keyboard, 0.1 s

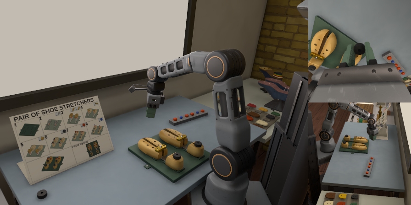R 9 483 999, -13 99 1, -4 -1 100, 28. Base. Camera 600, 2 40 92, 100 -5 0

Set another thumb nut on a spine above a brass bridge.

> d20 s15 q6 x11
